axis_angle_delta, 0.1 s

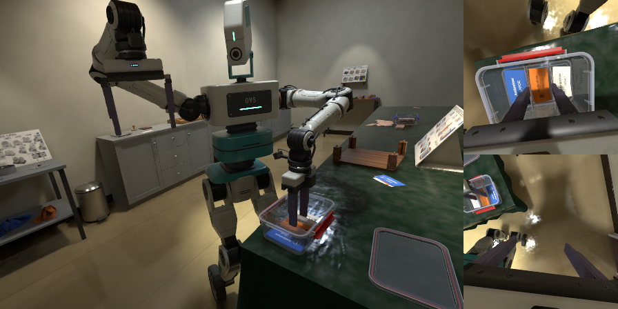R 347 -413 378, 0 0 -100, 0 -100 0, 128. L 476 -10 45, 0 0 -100, -40 91 0, 57. Base. Camera 970 -407 464, -89 33 -30, 37 93 -8

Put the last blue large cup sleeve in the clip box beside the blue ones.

left position: 0.0 0.0 0.4
base: 0.0 0.0 0.0
